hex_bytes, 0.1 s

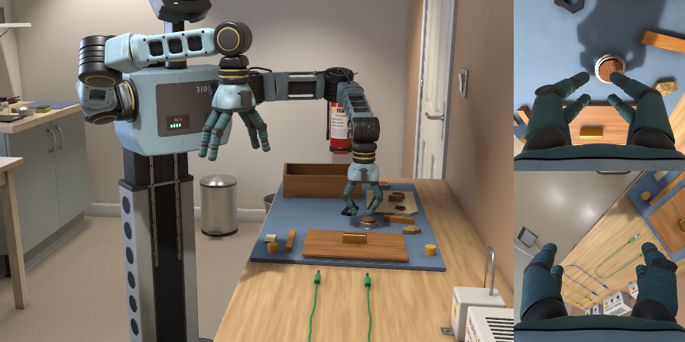R -48 258 1181, 0 100 0, 81 0 59, 112, tips 19 -66 131, 19 66 131, -19 66 131, -19 -66 131. L 282 507 1529, 0 100 0, 99 0 -16, 26, tips 19 21 131, 19 -21 131, -19 -21 130, -19 21 131. Base. Camera 1393, 0 25 97, 100 1 0

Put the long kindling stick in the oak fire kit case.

80080080080080080000080080080080080080080080080080080080072A6FA8017FD7FD7E2C088007EA801800800800800813800800800800800800800
